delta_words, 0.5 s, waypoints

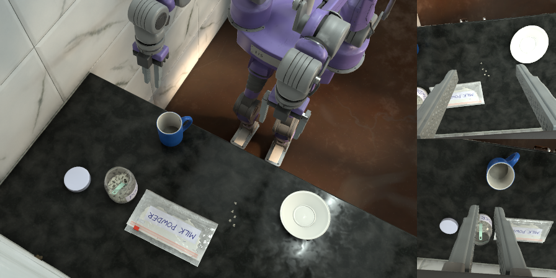R -134 1045 663, -5 99 -10, 89 0 -45, 21. L 186 991 504, 0 100 0, 87 0 -49, 80. Camera 1346, 1 90 43, 100 -1 0

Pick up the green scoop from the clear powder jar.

R left 79 down 110 near 147 tipnear 10 ccw 3 tipleft 5 L up 1
